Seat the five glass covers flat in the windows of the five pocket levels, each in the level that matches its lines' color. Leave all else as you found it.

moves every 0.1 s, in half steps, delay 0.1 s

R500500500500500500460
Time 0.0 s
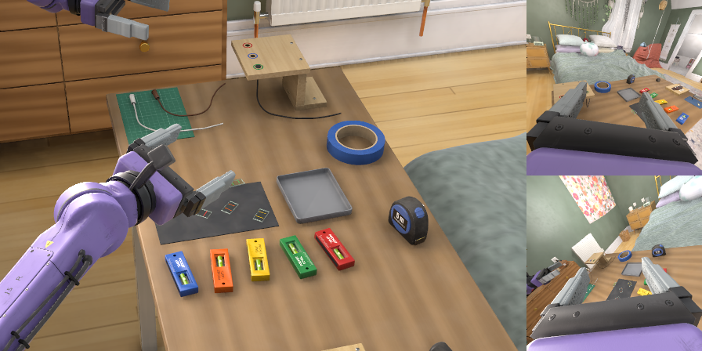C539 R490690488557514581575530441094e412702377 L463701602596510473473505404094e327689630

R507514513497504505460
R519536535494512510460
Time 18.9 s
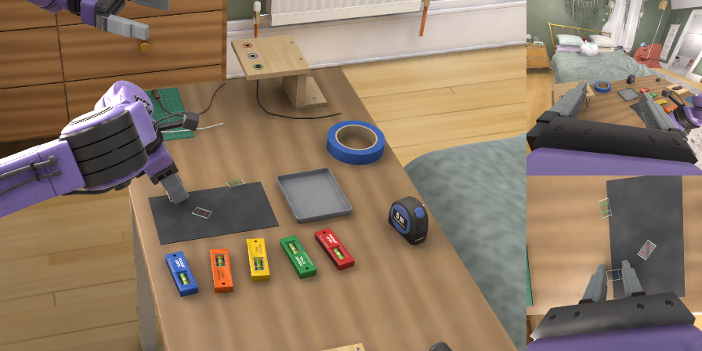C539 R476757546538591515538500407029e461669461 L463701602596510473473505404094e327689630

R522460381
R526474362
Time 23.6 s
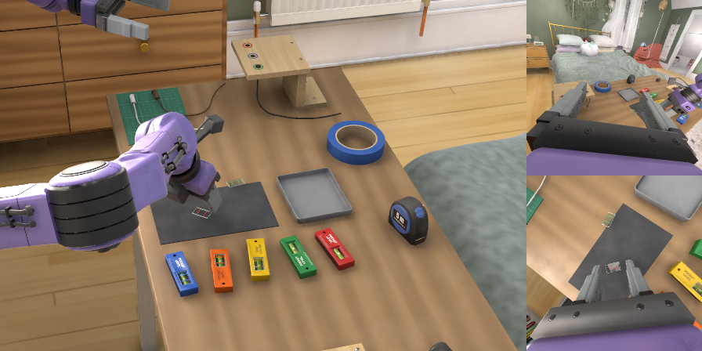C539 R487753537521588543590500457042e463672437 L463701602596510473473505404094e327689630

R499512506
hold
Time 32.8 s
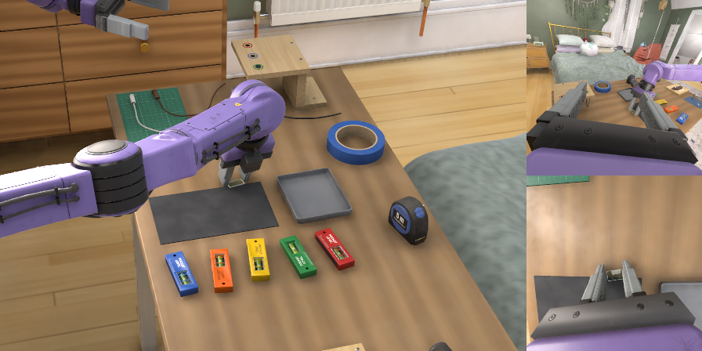C539 R500759560483594530590502543030e460693477 L463701602596510473473505404094e327689630

hold
hold
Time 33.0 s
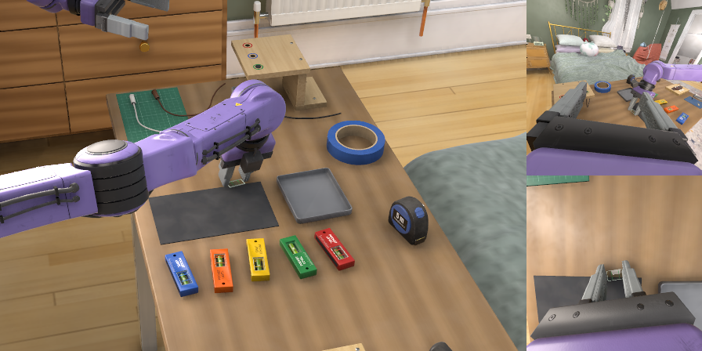C539 R500759560483594530590502543029e460693477 L463701602596510473473505404094e327689630

R500486500
R501470498500502500500
R509460487502512500500
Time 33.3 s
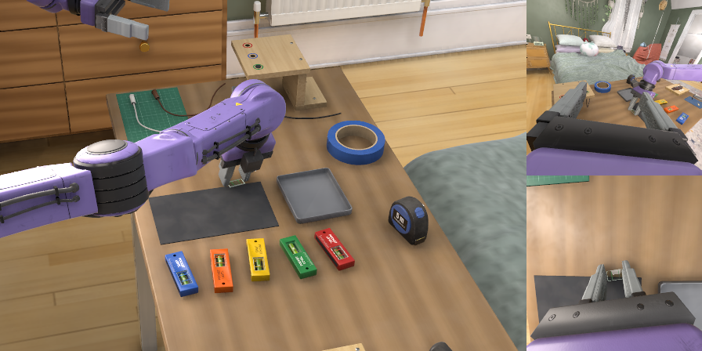C539 R500757559483594530590502543029e460692476 L463701602596510473473505404094e327689630

R520460471502524501500
R537468448504542501500
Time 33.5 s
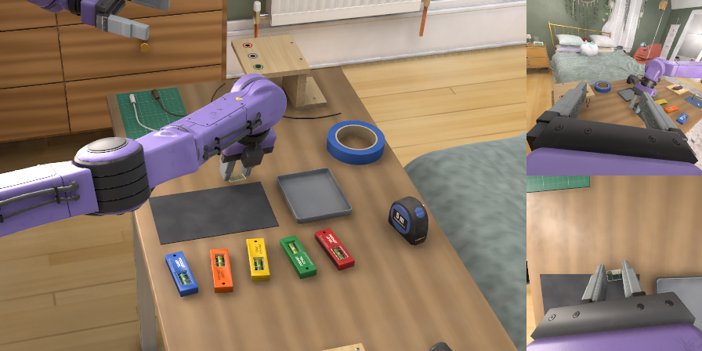C539 R501754558485594532592502538029e461689473 L463701602596510473473505404094e328689630

R549476430504556501500e526464405
R558484416506570501500
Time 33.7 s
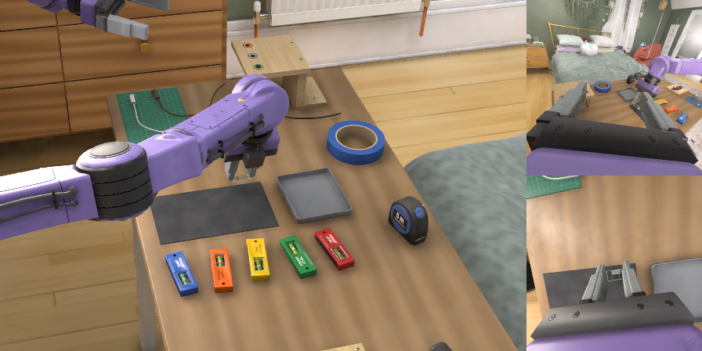C539 R505752552490593535597501524029e464687465 L463701602596510473473505404094e327689630

R561490411506578501500
R562496407506586501500
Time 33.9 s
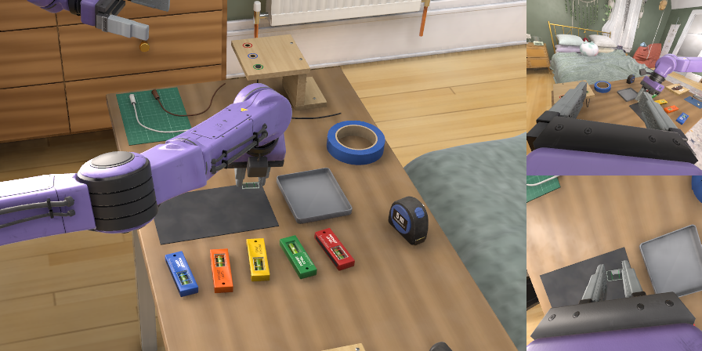C539 R510751545498593538600501502029e465684455 L463701602596510473473505404094e328689630

R562498409506588499500
R559502412505590497500
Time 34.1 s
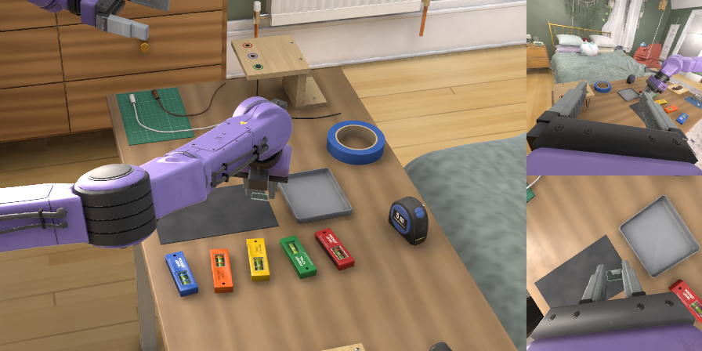C539 R515750537509592539597501476029e465681447 L463701602596510473473505404094e328689630

R556504416505590497500
R551506422505586497500
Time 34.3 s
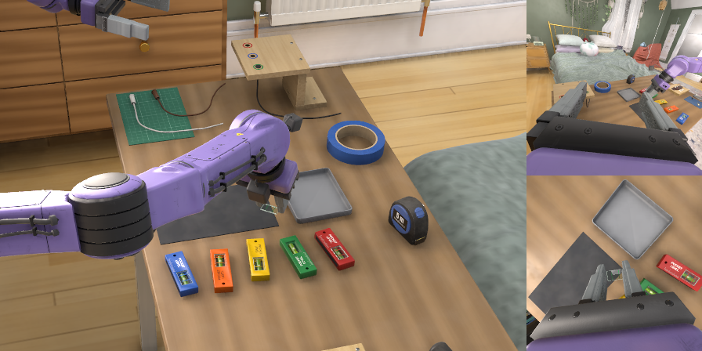C539 R520751529520591537587501451029e465679441 L463701602596510473473505404094e328689630

R546508429505582495500
R538510437503574495500
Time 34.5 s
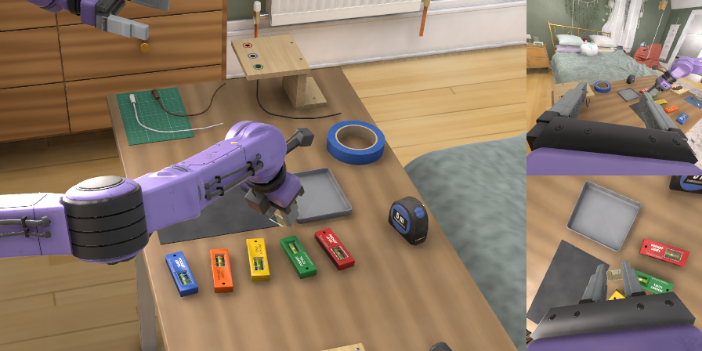C539 R524751523529590532573501431029e464677438 L463701602596510473473505404094e328689630

R532512447503566495500
R525512459501554496500
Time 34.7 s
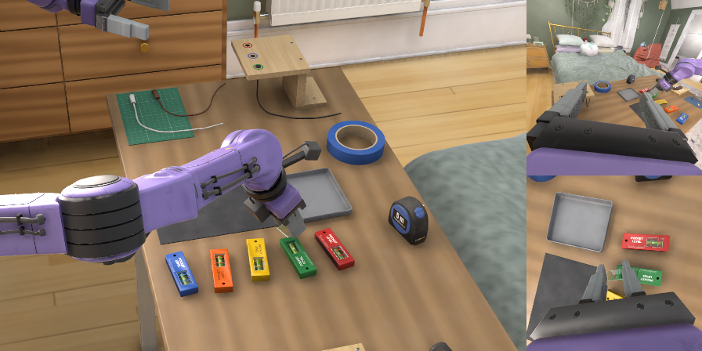C539 R527752518537589526557501418029e463675437 L463701602596510473473505404094e328689630

R517514469501542496500
R510512481500528498500
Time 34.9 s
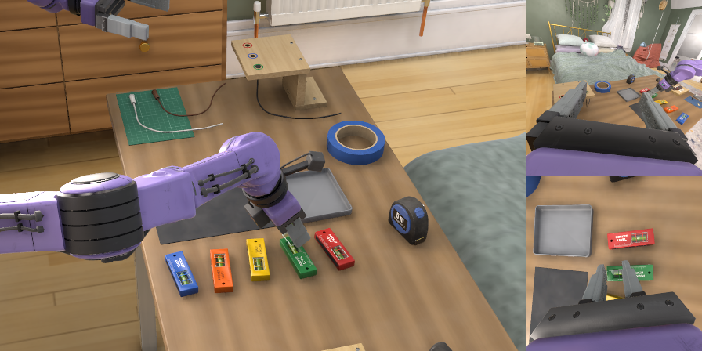C539 R529753515541589521545500411029e463674437 L463701602596510473473505404094e328689630

R506508490
hold
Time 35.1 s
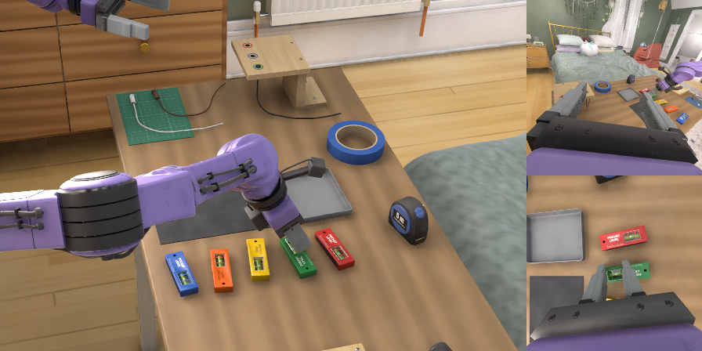C539 R529754514543588519540500408029e463674438 L463701602596510473473505404094e328689630

hold
R500502500500500498500
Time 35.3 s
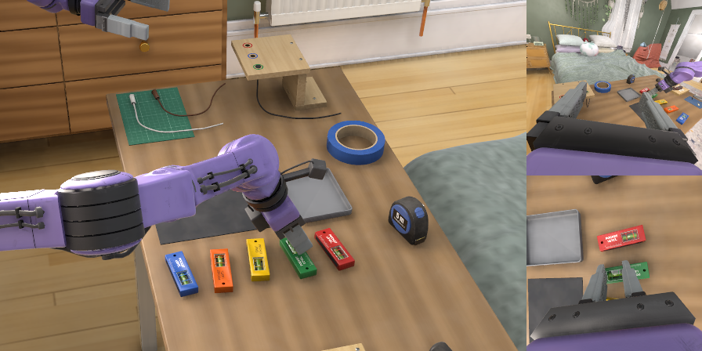C539 R529754514543589519540500408029e463674438 L463701602596510473473505404094e328689630

hold
hold
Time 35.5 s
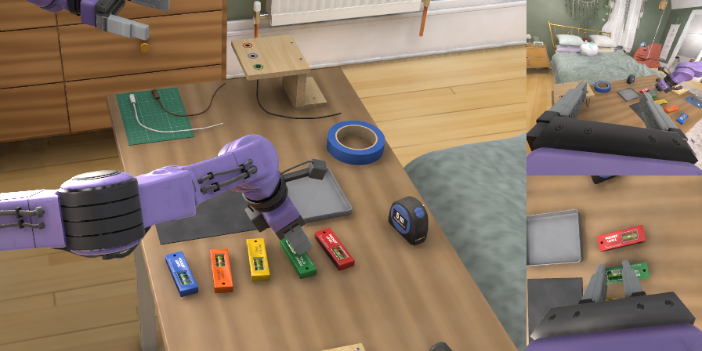C539 R529755514543588518540500408029e463674438 L463701602596510473473505404094e327689630

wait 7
R500502500500502500500
hold
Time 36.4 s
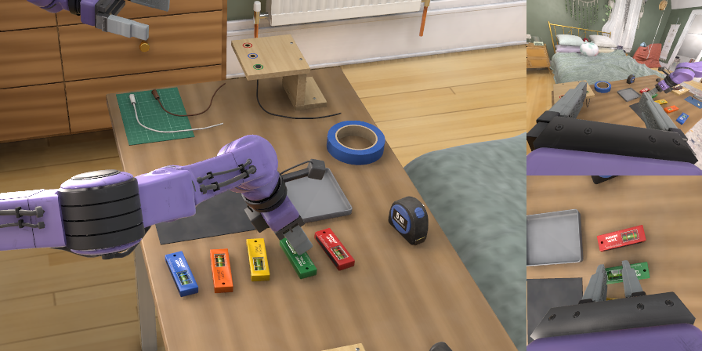C539 R529755514543588518539500408029e463674438 L463701602596510473473505404094e327689630

R500504500
hold
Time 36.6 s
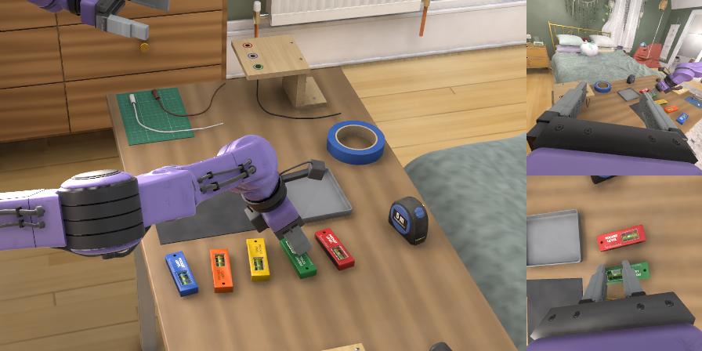C539 R529755514544588518539500408029e463674438 L463701602596510473473505404094e327689630

hold
hold
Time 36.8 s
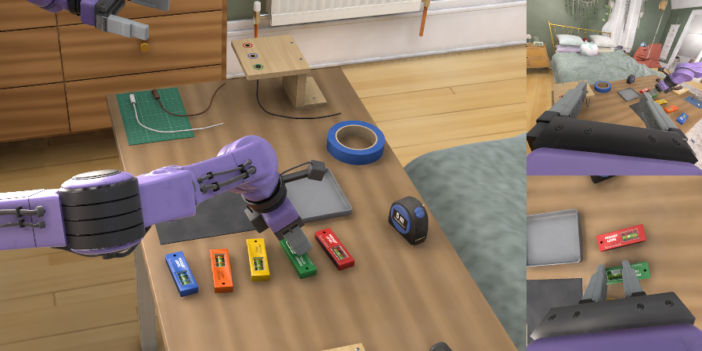C539 R529755514544588518539500408029e464674438 L463701602596510473473505404094e327689630

R500500500500500500505
hold
hold
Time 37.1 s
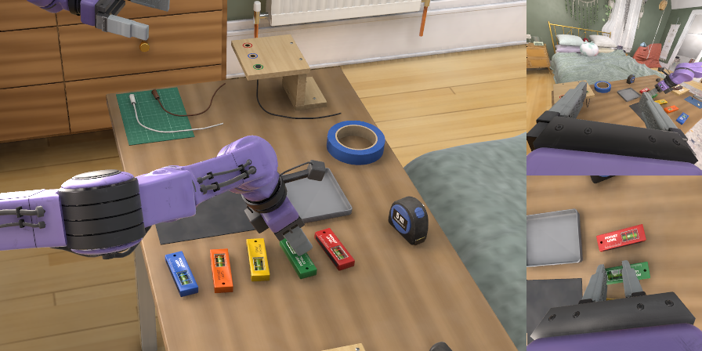C539 R530755514544588518539500408034e464675439 L463701602596510473473505404094e327689630

hold
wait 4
R486458493500500500526
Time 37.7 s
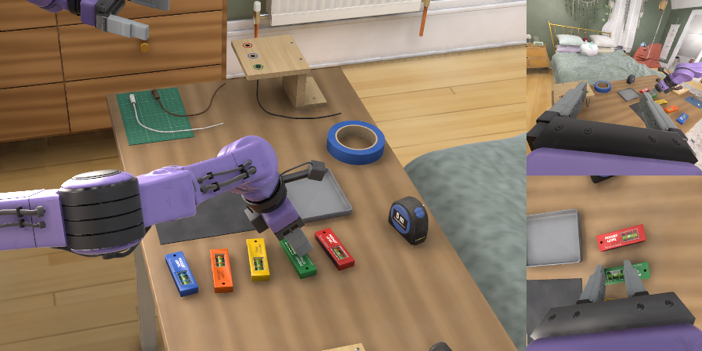C539 R530755514544588518539500408034e464675439 L463701602596510473473505404094e327689630

R471418484
R453388475
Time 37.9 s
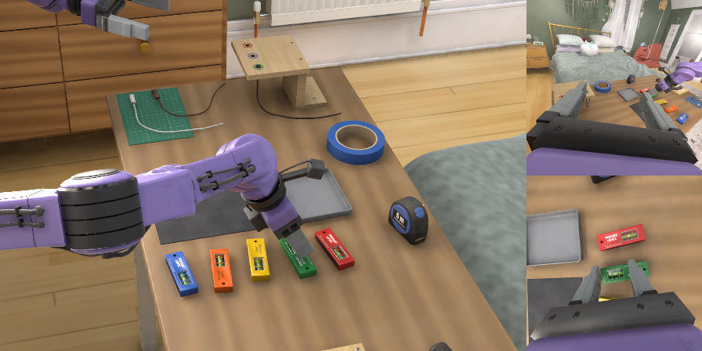C539 R528750513544588518539500408060e462671436 L463701602596510473473505404094e328689630

R441392469
R448416474
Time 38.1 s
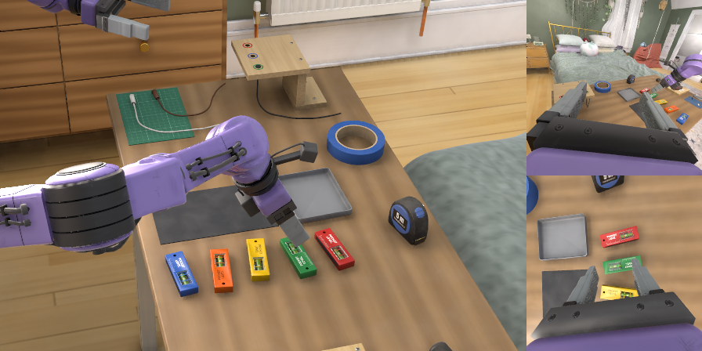C539 R523740510544588518539500408060e459666431 L463701602596510473473505404094e328689630

R465442482
R481472490
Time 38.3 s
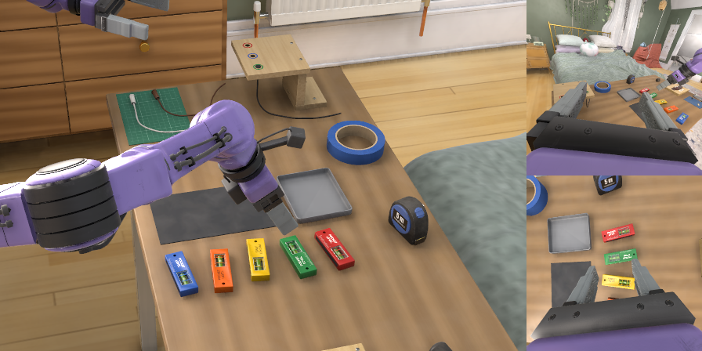C539 R519734509544588518539500408060e457662428 L463700602596510473473505404094e328689630

R493488496
R498498499
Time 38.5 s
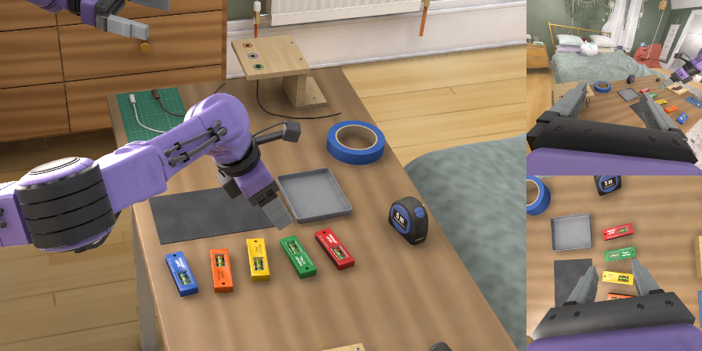C539 R518733508544588518539500408060e456661427 L463701602596510473473505404094e328689630

hold
hold
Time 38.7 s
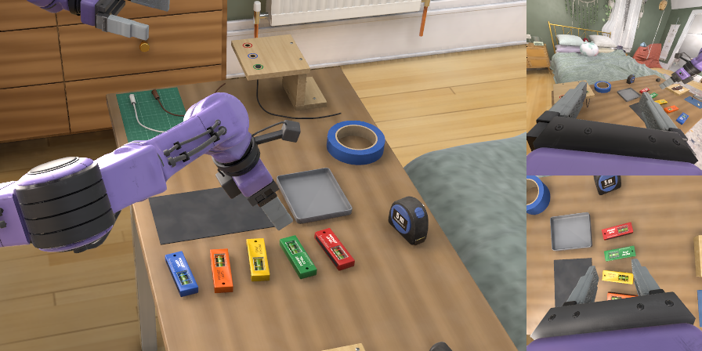C539 R518733508544588518539500408060e456661427 L463701602596510473473505404094e328689630

hold
hold
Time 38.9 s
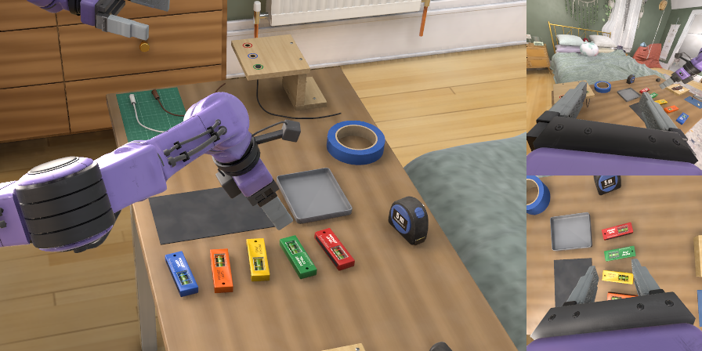C539 R518733508544588518539500408060e456661427 L463701602596510473473505404094e328689630

hold
hold
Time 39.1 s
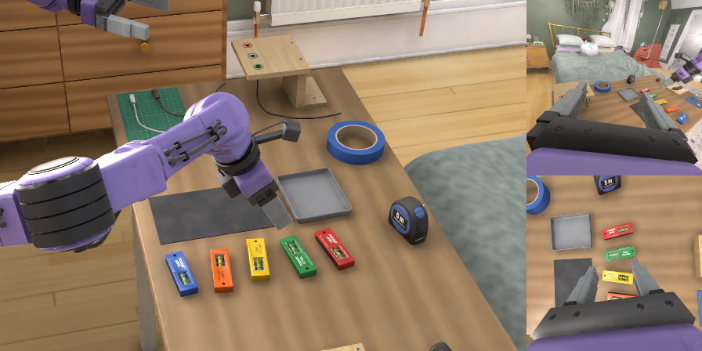C539 R518733508544588518539500408060e456661427 L463701602596510473473505404094e328689630

hold
